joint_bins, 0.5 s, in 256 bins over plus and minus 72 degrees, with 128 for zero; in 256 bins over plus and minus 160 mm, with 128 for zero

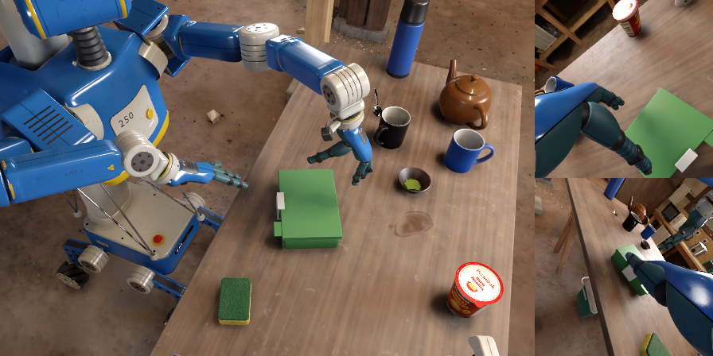R joints -29 125 46 136 109 -41 22, 404 -160 121, -1 0 -100, 76 65 0, 27, tips 56 104 74, 27 141 100, 4 151 105. L joints 102 20 -61 39 79 -100 53, 668 -7 170, -42 -11 -90, -87 -23 44, 96, tips 15 12 123, 21 -104 125, 4 -106 125. Torso joints 363. Base. Camera 786 -665 937, -25 58 -77, 92 39 0

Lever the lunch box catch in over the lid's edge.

done
